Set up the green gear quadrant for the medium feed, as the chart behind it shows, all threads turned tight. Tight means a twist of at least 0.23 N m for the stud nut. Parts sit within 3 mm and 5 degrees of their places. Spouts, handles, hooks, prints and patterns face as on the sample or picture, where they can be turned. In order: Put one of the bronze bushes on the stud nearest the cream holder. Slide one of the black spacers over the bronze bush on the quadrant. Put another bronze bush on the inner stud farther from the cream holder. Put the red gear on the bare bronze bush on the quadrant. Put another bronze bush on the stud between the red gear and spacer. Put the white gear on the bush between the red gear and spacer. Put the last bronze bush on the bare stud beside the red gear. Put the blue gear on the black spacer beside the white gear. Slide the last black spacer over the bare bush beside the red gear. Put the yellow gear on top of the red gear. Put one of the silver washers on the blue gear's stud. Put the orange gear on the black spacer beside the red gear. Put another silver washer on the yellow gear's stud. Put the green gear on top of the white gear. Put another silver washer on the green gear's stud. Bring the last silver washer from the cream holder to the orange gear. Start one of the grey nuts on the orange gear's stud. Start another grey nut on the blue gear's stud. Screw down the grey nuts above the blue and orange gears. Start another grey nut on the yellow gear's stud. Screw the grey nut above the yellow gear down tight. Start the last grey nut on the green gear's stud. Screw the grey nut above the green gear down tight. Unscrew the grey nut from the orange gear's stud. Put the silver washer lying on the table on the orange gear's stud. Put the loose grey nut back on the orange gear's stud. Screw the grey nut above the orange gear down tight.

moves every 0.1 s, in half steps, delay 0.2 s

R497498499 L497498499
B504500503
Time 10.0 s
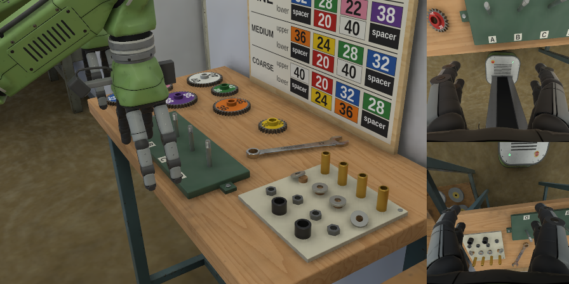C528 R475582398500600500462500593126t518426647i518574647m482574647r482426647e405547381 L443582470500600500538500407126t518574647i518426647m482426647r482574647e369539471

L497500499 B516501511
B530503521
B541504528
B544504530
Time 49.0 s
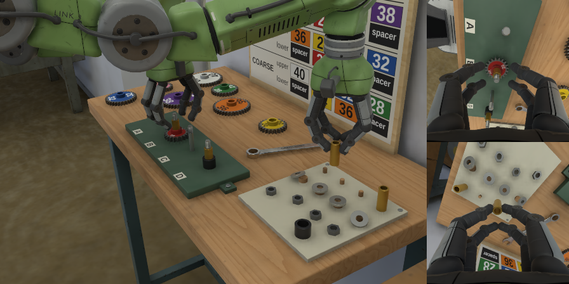C528 R545590422501600500413501550011t519486646i518513646m482507643r482494644e467539406 L478596472500600501580500560053t518534646i518465646m482465646r482533646e403552479

R387490568499532503500 L516490628500508500500t500519500i500481500m500481500r500520500
R388496570499532503500 L519498640500508500500t500514500
R385502569500532504500 L517502646500508500500r500509500
R386504566499532503500e436508499 L516506644502508499500e520494530
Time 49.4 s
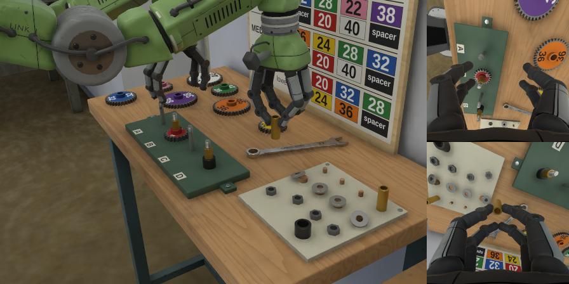C528 R523585436501600500427501568011t519486646i518513646m482507643r482494644e451543407 L481591494500600500583501556099t518558647i518443647m482442647r482557647e408548486

R392504560501530502500 L515514645502508499500e537486557
R401504557501528502500 L517520646502508499500
R420506546501524502500e468508498 L518522648502508499500
R440506536499518503500e476496496 L519522645502508499500
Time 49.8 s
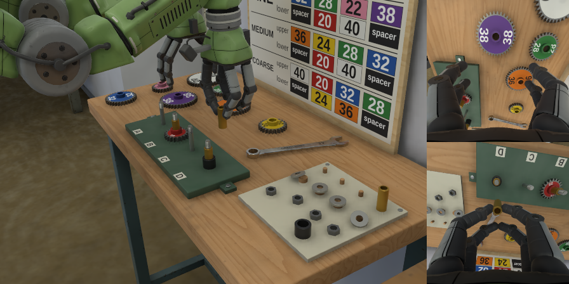C528 R501586449501600500443501582011t519486646i518513646m482507643r482494644e439546407 L485593524499600499586501551109t518563647i518438647m482438647r482562647e416545498

R463504520501510502500 L518524636502508499500
R480502510501504502500 L516524623503508498500
R492502502 L512522591503506498500
R496502500 L508522556
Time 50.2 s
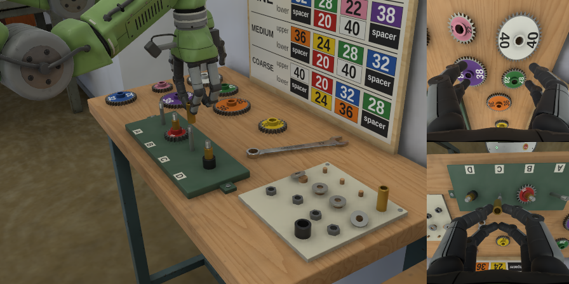C528 R491587455501600500452501588011t519486646i518513646m482507643r482494644e435546406 L489598552499600499589502546109t518563647i518438647m482438647r482562647e425537514

L503522524
R498500497 L500522507
R498500497 L499516498
R499502498 L501508497
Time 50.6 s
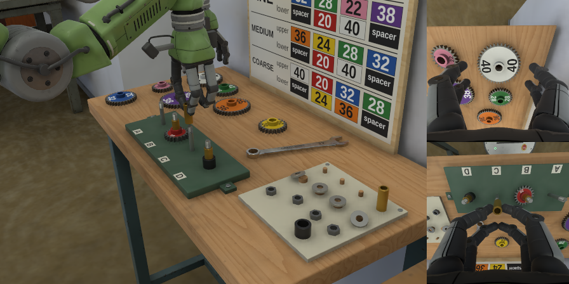C528 R490587456500600500452500588011t519486646i518513646m482507643r482494644e435546406 L490603564499600499589501545109t518563647i518438647m482438647r482562647e428534519

hold
L499500498
hold
hold
